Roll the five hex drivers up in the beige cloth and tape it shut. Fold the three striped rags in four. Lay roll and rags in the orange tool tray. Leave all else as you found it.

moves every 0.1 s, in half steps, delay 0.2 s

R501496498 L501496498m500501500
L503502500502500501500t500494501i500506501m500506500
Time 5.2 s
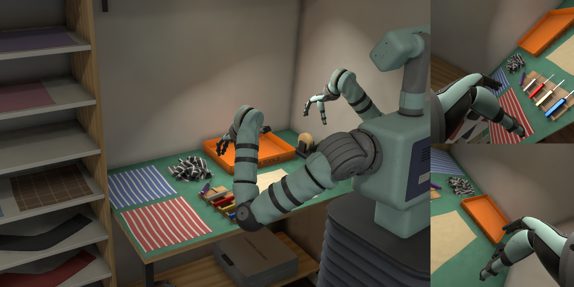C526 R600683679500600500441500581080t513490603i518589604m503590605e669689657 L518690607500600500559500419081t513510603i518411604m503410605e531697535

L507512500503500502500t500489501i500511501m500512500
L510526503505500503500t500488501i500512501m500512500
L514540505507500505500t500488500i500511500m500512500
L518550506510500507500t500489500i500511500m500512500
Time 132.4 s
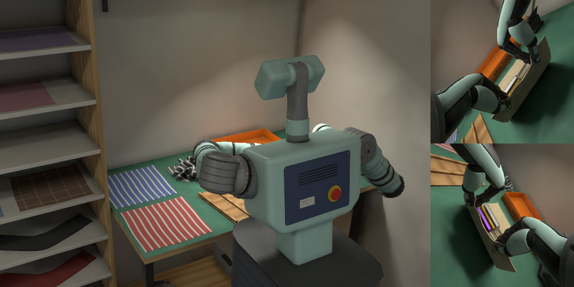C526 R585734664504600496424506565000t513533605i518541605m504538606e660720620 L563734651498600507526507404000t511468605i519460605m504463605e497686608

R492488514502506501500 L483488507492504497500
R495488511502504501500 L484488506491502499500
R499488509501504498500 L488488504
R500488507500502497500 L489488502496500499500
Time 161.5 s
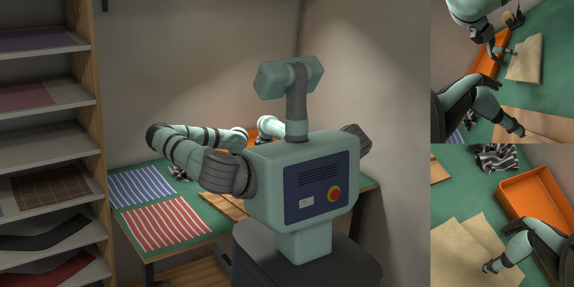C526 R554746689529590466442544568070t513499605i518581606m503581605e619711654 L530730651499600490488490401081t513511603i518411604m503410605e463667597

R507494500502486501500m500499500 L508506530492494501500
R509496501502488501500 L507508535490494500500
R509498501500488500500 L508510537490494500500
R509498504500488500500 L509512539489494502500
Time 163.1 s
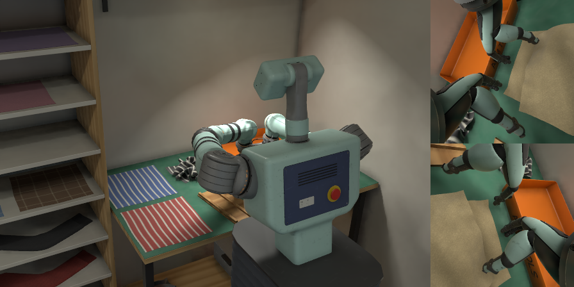C526 R561746693536591477423543548069t513499605i518581606m503580605e623710653 L537744677500593462501462407081t513511603i518411604m503410605e497678610

L500504497
R500498497
hold
hold
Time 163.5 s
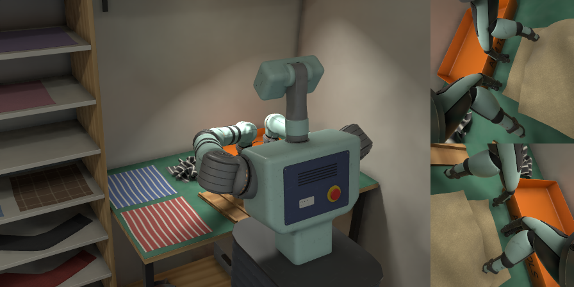C526 R561746693536591477424543548069t513499605i518581606m503580605e623710653 L537745677500593462501462407081t513511603i518411604m503410605e498679610

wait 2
L498500496
L499504494
L501504496
L500502497
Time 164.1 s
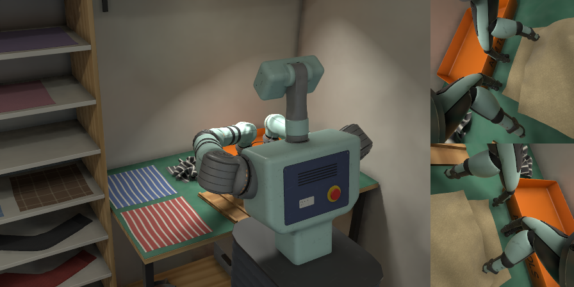C526 R561747693536591477424543548069t513499605i518581606m503580605e623710653 L537746677500593462501462407081t513511603i518411604m503410605e498679610

hold
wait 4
L499498494
hold
L498498496
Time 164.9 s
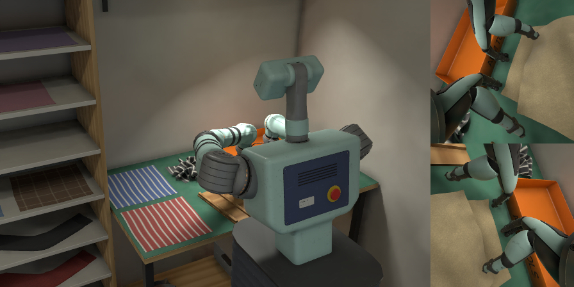C526 R561747693536591477424543548069t513499605i518581606m503580605e623710653 L537747677500593462501462407081t513511603i518411604m503410605e498680610

hold
L501500496
hold
hold
hold
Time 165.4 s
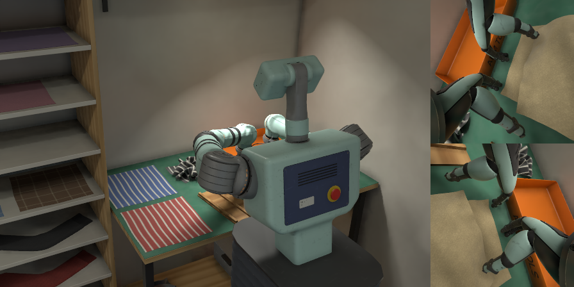C526 R561746693536591477424543548069t513499605i518581606m503580605e623710653 L537747677500593463501463407081t513511603i518411604m503411605e498680610

L503500492
L505498489
L508498489m501500500
L509498487
L509498487498500499500
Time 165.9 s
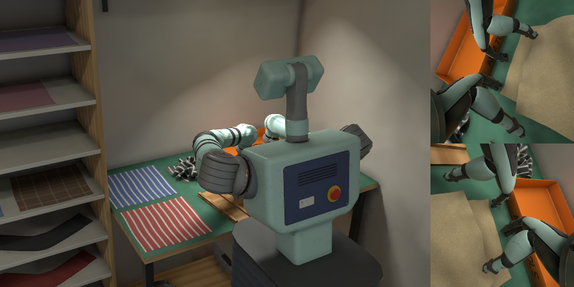C526 R561747693536590477424543548069t513499605i518581606m503580605e623710653 L537747676500593463501463407081t513511603i518411604m502409605e498680610

L509498487m502501501
L508498489
L508498489m502502501
L509498487
